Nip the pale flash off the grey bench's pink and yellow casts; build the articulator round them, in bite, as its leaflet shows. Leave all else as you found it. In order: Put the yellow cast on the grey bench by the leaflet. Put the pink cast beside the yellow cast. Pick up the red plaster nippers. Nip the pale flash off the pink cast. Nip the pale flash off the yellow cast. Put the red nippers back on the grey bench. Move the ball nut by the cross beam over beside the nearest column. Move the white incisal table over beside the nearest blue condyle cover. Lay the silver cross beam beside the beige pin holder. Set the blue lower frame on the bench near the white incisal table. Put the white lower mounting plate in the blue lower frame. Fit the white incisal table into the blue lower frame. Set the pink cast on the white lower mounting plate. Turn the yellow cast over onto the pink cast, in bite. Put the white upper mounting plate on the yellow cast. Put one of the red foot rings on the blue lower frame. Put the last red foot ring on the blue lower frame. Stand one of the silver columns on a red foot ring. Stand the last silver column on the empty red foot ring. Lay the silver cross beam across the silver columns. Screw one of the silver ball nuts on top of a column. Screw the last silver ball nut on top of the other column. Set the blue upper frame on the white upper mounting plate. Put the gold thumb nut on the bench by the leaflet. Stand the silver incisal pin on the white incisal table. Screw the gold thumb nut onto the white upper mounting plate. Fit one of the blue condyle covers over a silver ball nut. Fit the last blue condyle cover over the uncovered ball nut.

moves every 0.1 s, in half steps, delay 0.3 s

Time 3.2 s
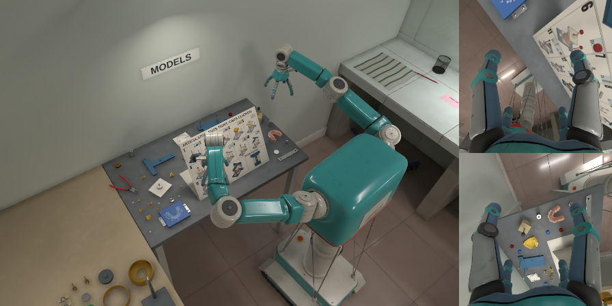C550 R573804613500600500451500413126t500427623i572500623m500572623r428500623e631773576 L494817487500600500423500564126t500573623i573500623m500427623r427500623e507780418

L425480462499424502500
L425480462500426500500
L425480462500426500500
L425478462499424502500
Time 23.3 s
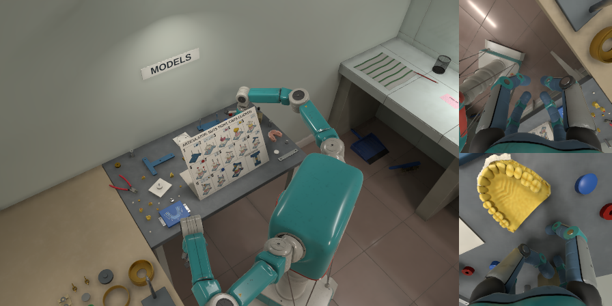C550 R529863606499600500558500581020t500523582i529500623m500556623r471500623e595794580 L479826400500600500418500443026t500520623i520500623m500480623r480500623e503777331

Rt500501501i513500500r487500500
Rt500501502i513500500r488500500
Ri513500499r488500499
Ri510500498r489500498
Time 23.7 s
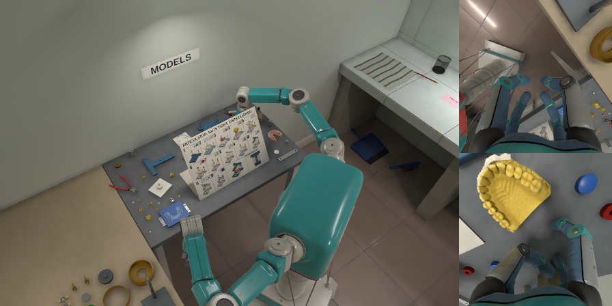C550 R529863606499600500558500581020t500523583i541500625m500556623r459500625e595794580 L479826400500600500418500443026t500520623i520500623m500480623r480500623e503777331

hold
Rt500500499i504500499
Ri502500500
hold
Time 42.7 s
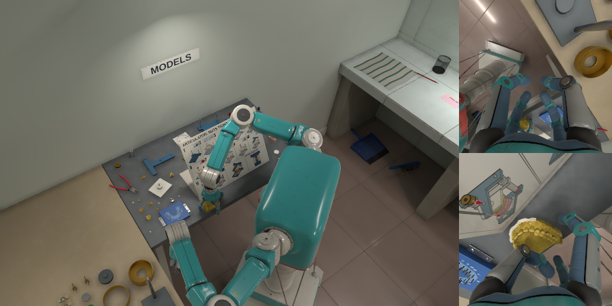C550 R490863478498600501557503418019t500523583i553500624m500556623r447500623e524778534 L468826394500600500425500433026t500520623i520500623m500480623r480500623e502777330

R551426514t500500502
R564424528
R569430541500500500500
R568434550t500500498
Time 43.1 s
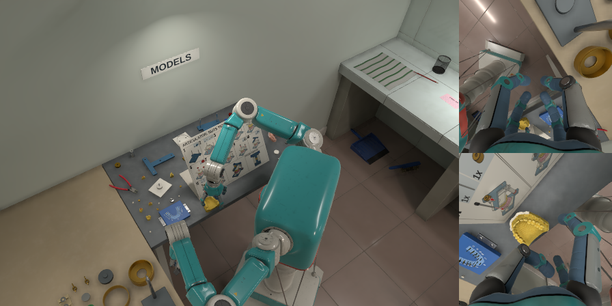C550 R495850479497600501557503418019t500523584i553500624m500556623r447500623e527770537 L468826394500600500425500433026t500520623i520500623m500480623r480500623e502777330

R570438556e562456563
R570442560t500499498e568460564
R568446564e573470567
R567448566499498497500e579478565
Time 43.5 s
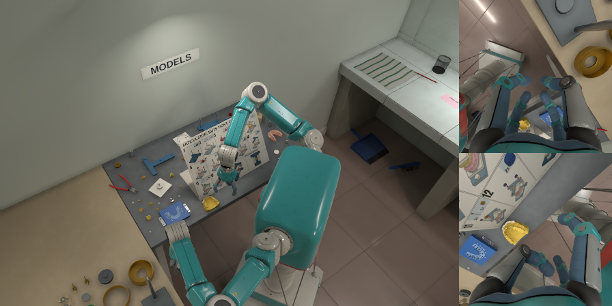C550 R510835488497600501557503418019t500523584i553500624m500556623r447500623e538759549 L468826394501600500425500433026t500520623i520500623m500480623r480500623e502777330

R566452567t500500501
R567454570
R566456572
R565458574t500501502e606506557
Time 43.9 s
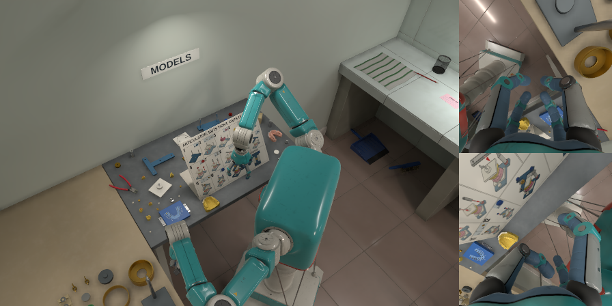C550 R524824502498600501558502418020t500523582i553500624m500556623r447500623e554752563 L468826394501600500425500433026t500520623i520500623m500480623r480500623e502777330

R566462576t500501501e611514551
R566464576t500500499e614524546
R564468580499500497500t500499498e616534538
R563472582
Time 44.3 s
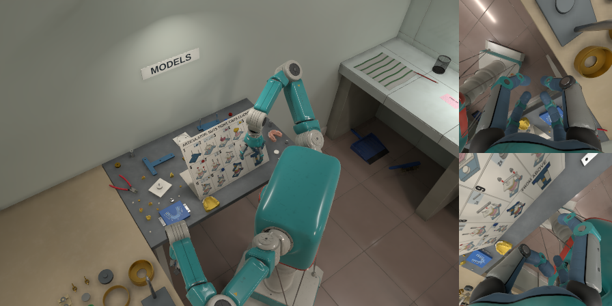C550 R540814521498600501558502418019t500523585i553500624m500556623r447500623e582753580 L468826394501600500425500433026t500520623i520500623m500480623r480500623e502777330

R563476582
R564480584501498498500
R563488586
R558494586501500498500t500501501
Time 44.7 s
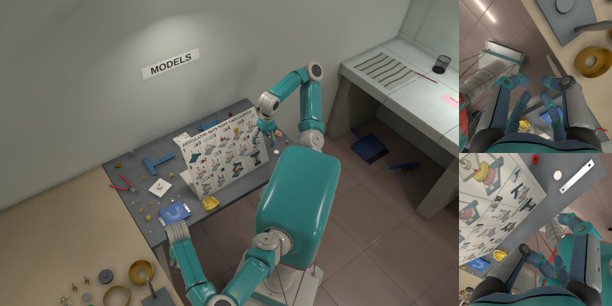C550 R552809536498600500558501418020t500523583i553500624m500556623r447500623e602759586 L468826394501600500425500433026t500520623i520500623m500480623r480500623e502777330

R555504588
R552516589t500501502
R547532586499500497500t500500501e571554477
R540546583t500499499
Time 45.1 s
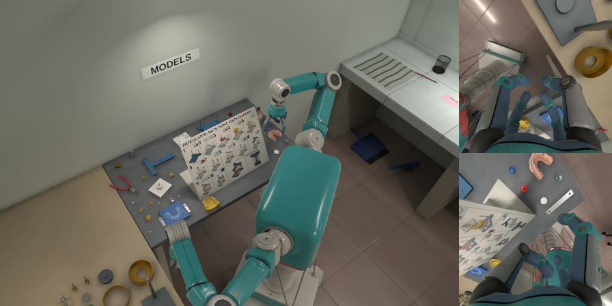C550 R565807555499600500558501419020t500523583i553500624m500556623r447500623e625772587 L468826394500600500425500433026t500520623i520500623m500480623r480500623e502777330

R526564571t500499498
R513578559
R500590543
R491594529
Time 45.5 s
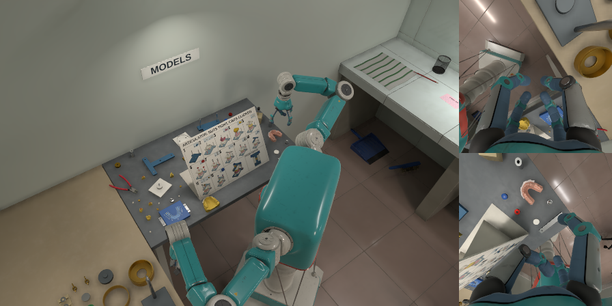C550 R574816574500600499558499419020t500523584i553500624m500556623r447500623e642784582 L468826394500600500425500433026t500520623i520500623m500480623r480500623e502777330

R491586516e497498501
R494572506t500501501e498504504
R497556501
R500540500t500501502
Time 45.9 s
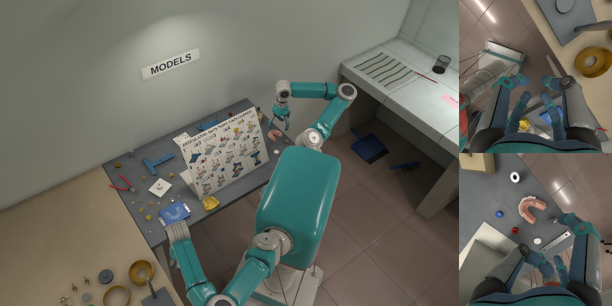C550 R574836583501600499558499419020t500523582i553500624m500556623r447500623e646785579 L468826394500600500425500433026t500520623i520500623m500480623r480500623e502777330

R500524500t500500501
R500510500t500499499
R500502500t500499498
hold
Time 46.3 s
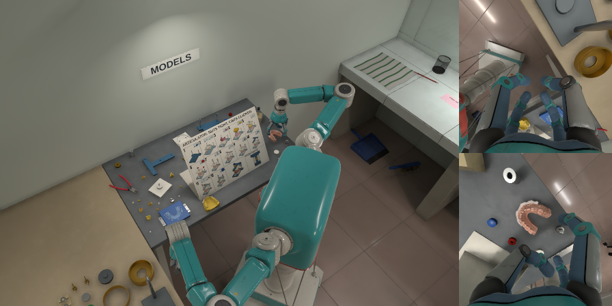C550 R573848583500600500559499419019t500524584i553500624m500556623r447500623e645785580 L468826394500600500425500433026t500520623i520500623m500480623r480500623e502777330

hold
R503498499
Rt500500501
hold
hold
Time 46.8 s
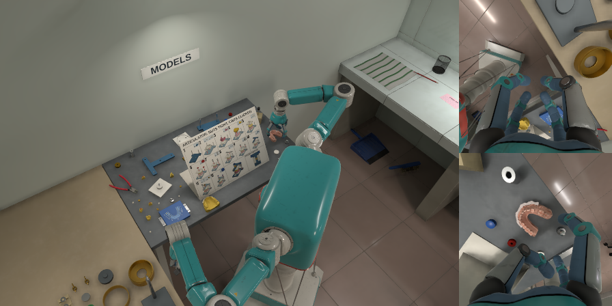C550 R573849583500600500559500419020t500523582i553500624m500556623r447500623e645785580 L468826394500600500425500433026t500520623i520500623m500480623r480500623e502777330

R500508504t500501502
R501518512t500501501
R501528514t500500499
R501532514500498500500t500499498
R501534512
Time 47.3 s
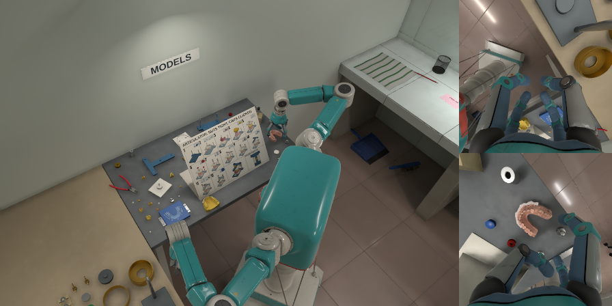C550 R573849583500600500559500419020t500523584i553500624m500556623r447500623e645785580 L468826394500600500425500433026t500520623i520500623m500480623r480500623e502777330

R501534507
R501530503
R502524501
R500516500t500501501
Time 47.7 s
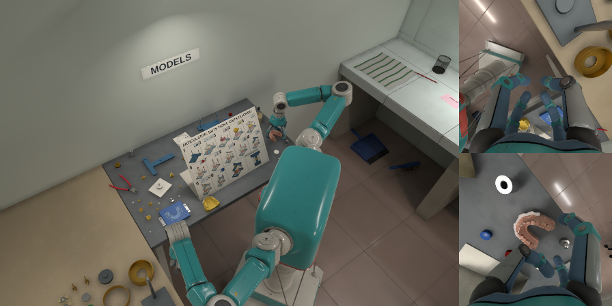C550 R573857586500600499559499419020t500523583i553500624m500556623r447500623e643784581 L468826394500600500425500433026t500520623i520500623m500480623r480500623e502777330

R500510500
Rt500501502
hold
hold
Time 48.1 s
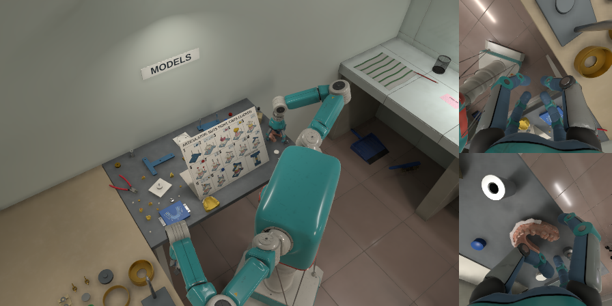C550 R573862587500600499559499419020t500523583i553500624m500556623r447500623e641783582 L468826394500600500425500433026t500520623i520500623m500480623r480500623e502777330

Rt500499498
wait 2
Ri487500500r513500500
hold
Ri487500500r512500500
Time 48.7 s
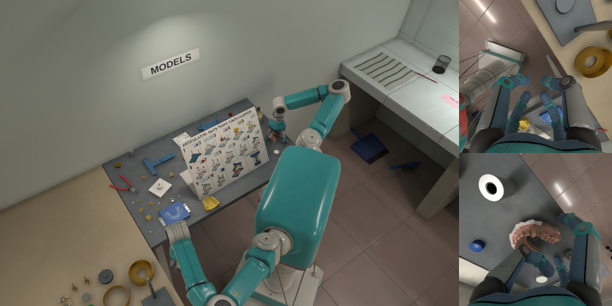C550 R573863587500600499559500419020t500523583i553500624m500556623r447500623e641783582 L468826394500600500425500433026t500520623i520500623m500480623r480500623e502777330

Rt500501501i489500500r510500500
Ri490500500r510500500
Rt500501502i490500499r510500500
Ri489500498r511500499
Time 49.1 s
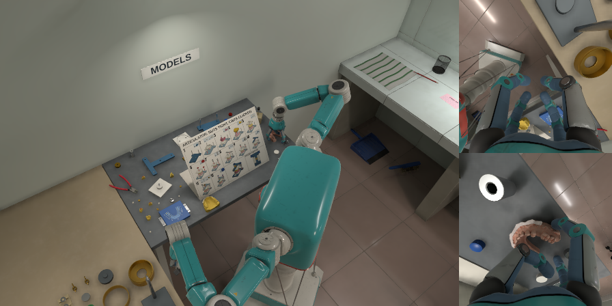C550 R573863587500600500559500419020t500523583i540500624m500556623r459500624e641783582 L468826394500600500425500433026t500520623i520500623m500480623r480500623e502777330

Ri489500498
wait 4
R500500500
hold
hold
R501480498
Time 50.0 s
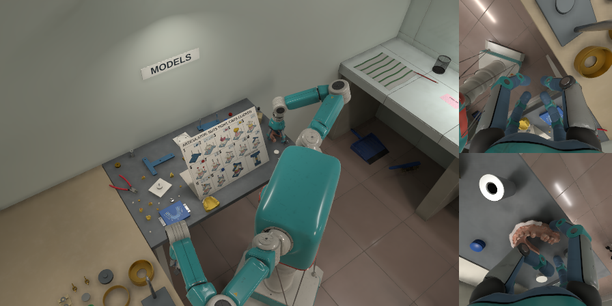C550 R573863587500600499559500419019t500524585i538500624m500556623r462500624e641783582 L468826394500600500425500433026t500520623i520500623m500480623r480500623e502777330

R501460498
R501436498e520512488
R503418499e525516486
R508404493e524514486
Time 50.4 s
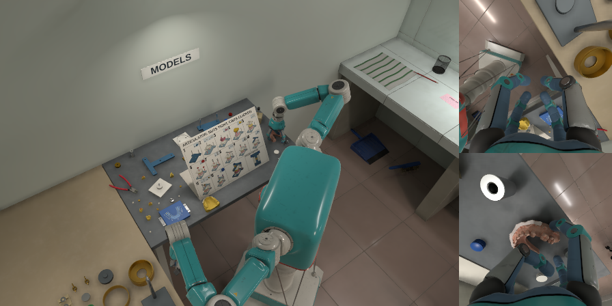C550 R573862587500600500559500419019t500524585i538500624m500556623r462500624e641783582 L468826394500600500425500433026t500520623i520500623m500480623r480500623e502777330

R514398483e521512486
R512398473e511508492
R507398465e500500500
R498404453500502500500e485494510
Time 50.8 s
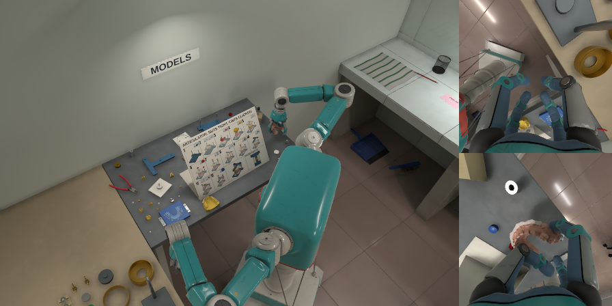C550 R574845586500600500559500419019t500524585i538500624m500556623r462500624e646785579 L468826394500600500425500433026t500520623i520500623m500480623r480500623e502777330

R490410442e472486519
R481418433500504500500e459476526
R474428427
R466440420498504499500
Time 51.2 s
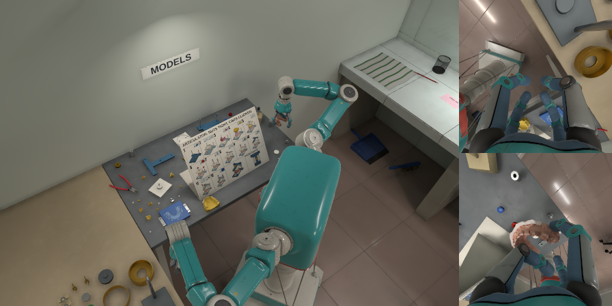C550 R575824579500600500559500419019t500524585i537500624m500556623r462500624e647786579 L468826394500600500425500433026t500520623i520500623m500480623r480500623e502777330

R460452415498504499500
R454462412500504500500
R451472410500504500500
R445484409497506501500
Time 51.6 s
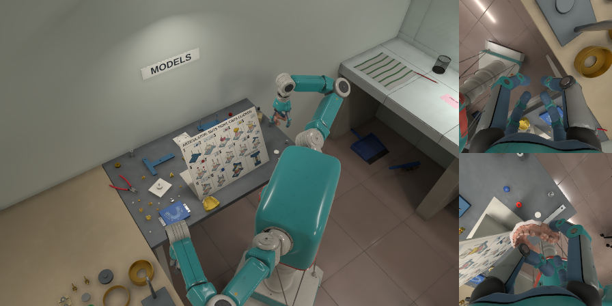C550 R570808563500600500556500417019t500524585i537500624m500556623r462500624e635779585 L468826394500600500425500433026t500520623i520500623m500480623r480500623e502777330

R442494410e397436492
R443502412500504500500
R442510414500504500500
R438522417499504502500
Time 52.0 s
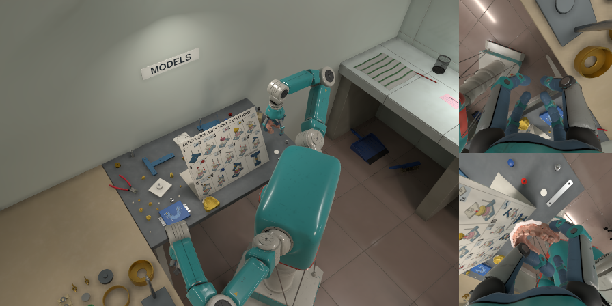C550 R559803543500600500554500416019t500524585i537500624m500556623r462500624e614765588 L468826394500600500425500433026t500520623i520500623m500480623r480500623e502777330

R439530419499504502500e393464458
R439536424499504502500e398472454
R440544427499504502500e398482449
R440554434499504502500e400494449
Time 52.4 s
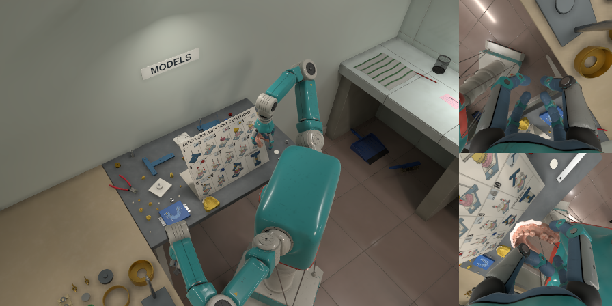C550 R546806524500600500551500414019t500524585i537500624m500556623r462500624e590753582 L468826394500600500425500433026t500520623i520500623m500480623r480500623e502777330

R442562439499504502500e405506449
R445568446500504500500e411518450
R448574454500504500500e418526454
R450582462499504502500e425534457
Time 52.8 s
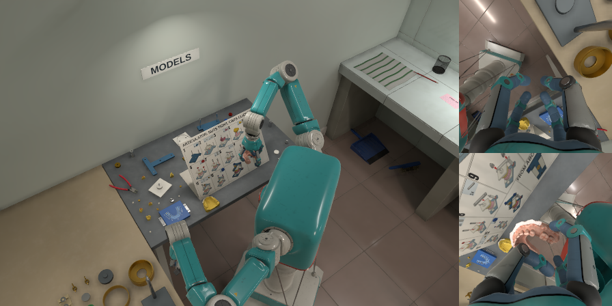C550 R533816508500600500548500413019t500524585i537500624m500556623r462500624e567749571 L468826394500600500425500433026t500520623i520500623m500480623r480500623e502777330

R454586471499504502500e433540464
R460592481499504502500e441548470
R465594488e448554474
R473584495e459550483
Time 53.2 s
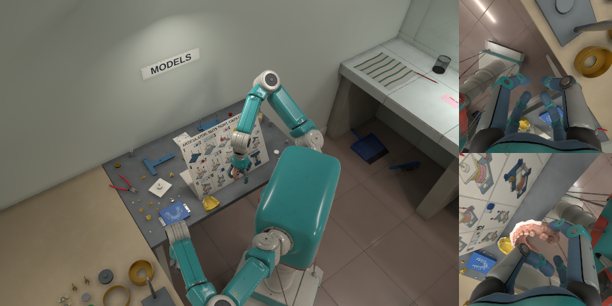C550 R521833498501600500546500411019t500524585i537500624m500556623r462500624e549754560 L468826394500600500425500433026t500520623i520500623m500480623r480500623e502777330

R481570501
R490554501
R497540501
R500522500
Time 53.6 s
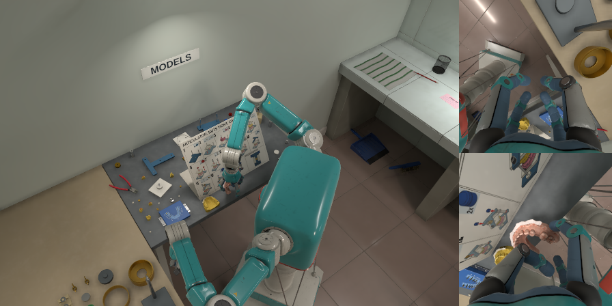C550 R514853495500600499544499410019t500524585i537500624m500556623r462500624e537765555 L468826394500600500425500433026t500520623i520500623m500480623r480500623e502777330

R503510499
R503502499
hold
hold
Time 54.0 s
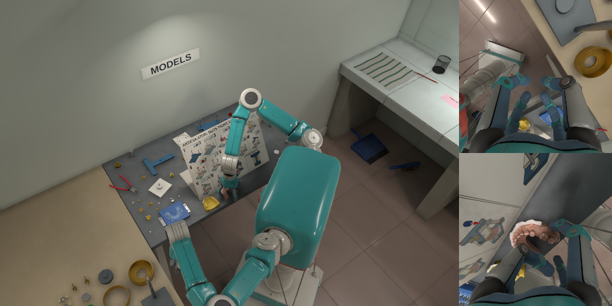C550 R512863495500600499544499410019t500524585i537500624m500556623r462500624e534772554 L468826394500600500425500433026t500520623i520500623m500480623r480500623e502777330

hold
Ri510500500r490500500
Ri513500500r487500500
Ri513500500r487500500
Ri512500499r487500499
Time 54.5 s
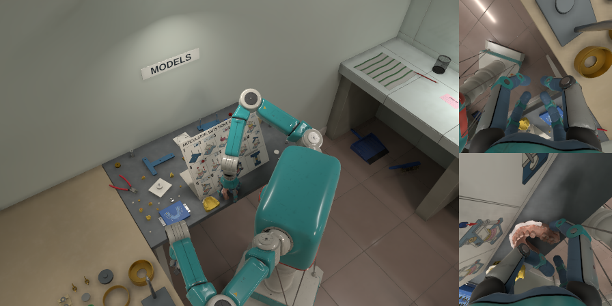C550 R512863495500600499544499410019t500524585i537500624m500556623r462500624e533772554 L468826394500600500425500433026t500520623i520500623m500480623r480500623e502777330

Ri505500499r487500498
Ri501500500r495500499
Ri499500500r502500500
Rt500499499r506500500
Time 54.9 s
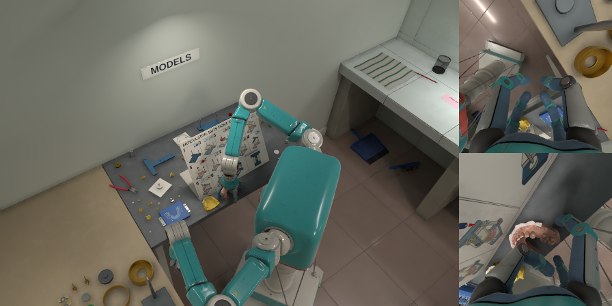C550 R512863495500600499544499410019t500524585i550500624m500556623r449500624e533772554 L468826394500600500425500433026t500520623i520500623m500480623r480500623e502777330

hold
Rt500500499
hold
Rt500500501
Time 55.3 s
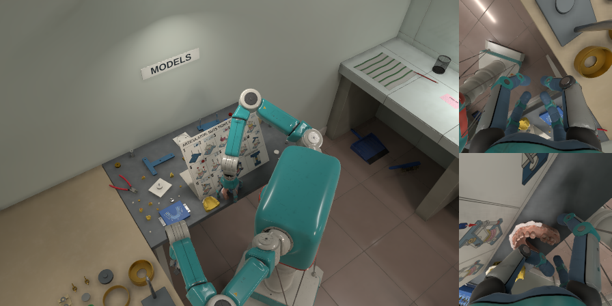C550 R512863495500600499544499410019t500524585i552500624m500556623r446500624e533772554 L468826394500600500425500433026t500520623i520500623m500480623r480500623e502777330

R500496500t500500501 L502496501500502500500
R500480500 L503490504500512500500
R504458502t500500498 L505482507500526500500
R511438508e526460512 L509474514500544500500
R522428519500502500500 L510466519500558500500
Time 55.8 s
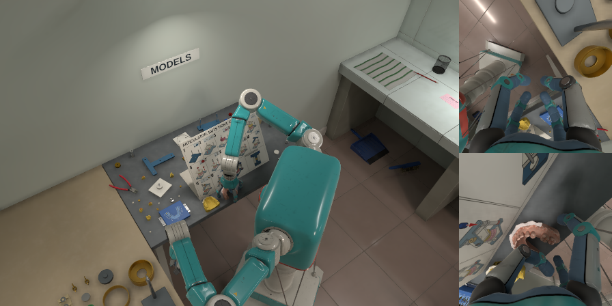C550 R512863495500600499544499410019t500523585i552500624m500556623r448500623e533772554 L468826395501600500424500435026t500520623i520500623m500480623r480500623e501777330

R542432536500504500500 L510460524502568501500
R557442554501506498500 L510456524500574500500
R561456556501508498500t500500501 L512454525500576500500
R556472548e562478545 L512454525500574500500
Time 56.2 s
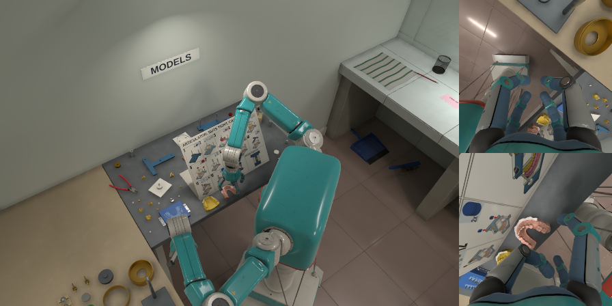C550 R515850498500600499543499410019t500523583i552500624m500556623r448500623e539764557 L469820398500600500406500466026t500520623i520500623m500480623r480500623e499776332

R542492536502504501500 L511460522500566500500
R529504527502504501500t500500502 L508466518500558500500
R515508515t500500501 L507474513500544500500
R506508506501502498500t500500499 L504482509500530500500
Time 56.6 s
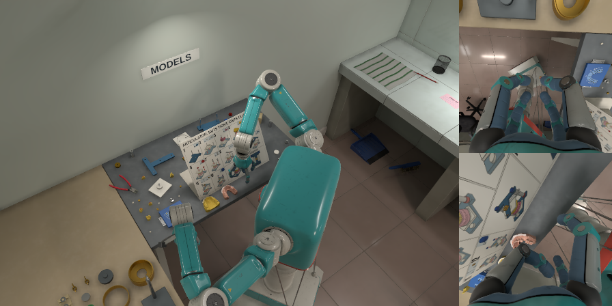C550 R527842509500600499539500408019t500523583i552500624m500556623r448500623e553758569 L472811403500600500402500521026t500520623i520500623m500480623r480500623e494776336

R503504499t500500498 L502488505500518500500
R501500498500500500500 L502492501500510500500
hold
L503496499
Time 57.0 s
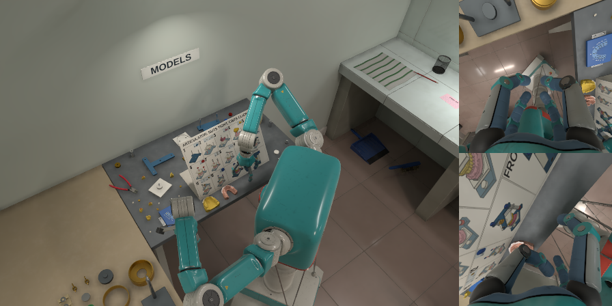C550 R530844512500600500537500407019t500523584i552500624m500556623r448500623e557758572 L473806406500600500413500549026t500520623i520500623m500480623r480500623e491775339

hold
Rt500500501
L502498501
Rt500500502 B500500495
Rt500500501 B500500485
Rt500500499 B500500473
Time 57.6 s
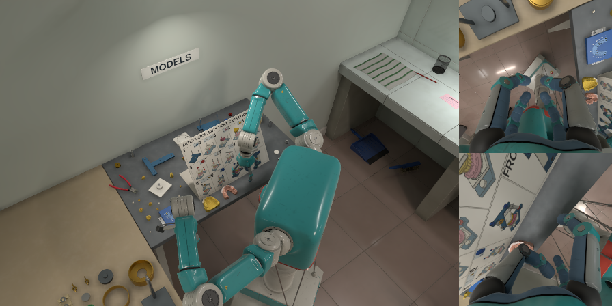C550 R530844512500600500538500407019t500523583i552500624m500556623r448500623e557759572 L473805406500600500414500551026t500520623i520500623m500480623r480500623e490775340

R504498500t500500498 L503496499500502500500 B500499462
L502498501 B500498453
B500497445
L499498502 B500496437
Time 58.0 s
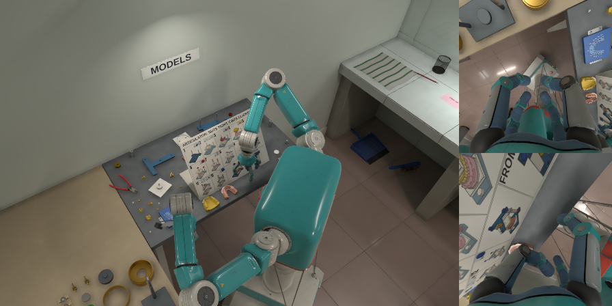C550 R532844514500600500534500406019t500523584i552500624m500556623r448500623e561759572 L471806410500600500416500554026t500520623i520500623m500480623r480500623e486775343

Rt500500501 B500494432
R502498501 L499498502 B500492427
Rt500500502 B500490424
L501498503 B499488423
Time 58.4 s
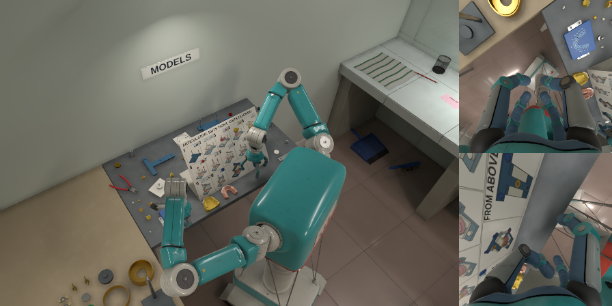C550 R542844519500600500519500402019t500523583i552500624m500556623r448500623e579759573 L465805427500600500426500567026t500520623i520500623m500480623r480500623e469775358

B499485426
Rt500500498 B498482427
R501498503 B498480432
B497478434
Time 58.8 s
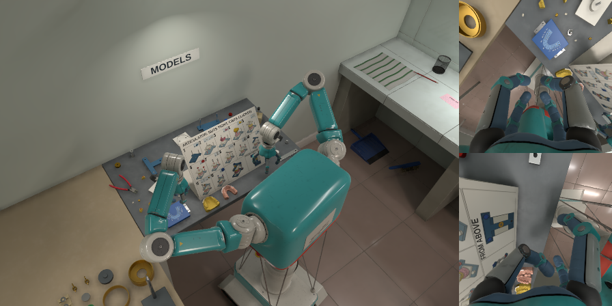C550 R559844526500600500493500400019t500523585i552500624m500556623r448500623e613759567 L461805457500600500446500584026t500520623i520500623m500480623r480500623e445775394

B498475438
B498473442
Rt500500501 B499471448
B500469457
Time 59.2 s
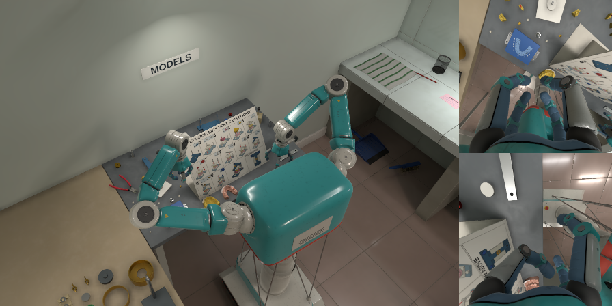C550 R572844528500600500475500403019t500523583i552500624m500556623r448500623e629759560 L462805478500600500462500593026t500520623i520500623m500480623r480500623e436775415

Rt500500502 B501467465
L501498498 B502466476
B503465484
R500496496t500500498
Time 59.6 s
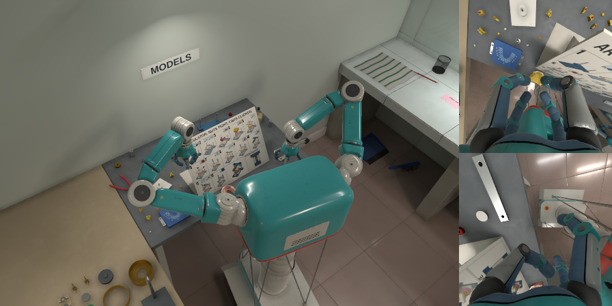C550 R582844528500600500460500408019t500523583i552500624m500556623r448500623e643759551 L467805494500600500477500597026t500520623i520500623m500480623r480500623e431775436

hold
L499498497
hold
R500498500
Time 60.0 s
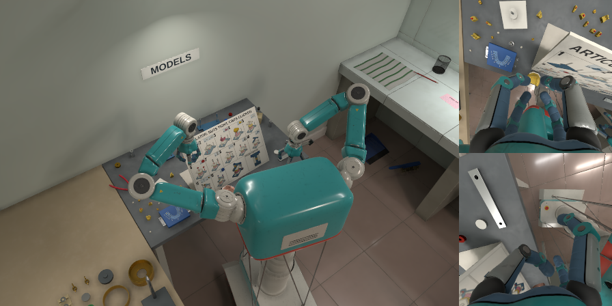C550 R585844527500600500456500410019t500523584i552500624m500556623r448500623e647759547 L468805499500600500481500598026t500520623i520500623m500480623r480500623e430775441

Rt500500501
hold
Rt500500502
hold
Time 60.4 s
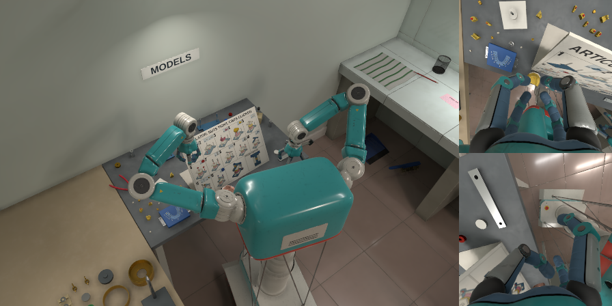C550 R585844527500600500456500410019t500523582i552500624m500556623r448500623e647759547 L468806499500600500481500598026t500520623i520500623m500480623r480500623e430775441

B500500500
Rt500500498 L489496499
L479494498500504500500
R496498500500498500500 L453504499500504500500
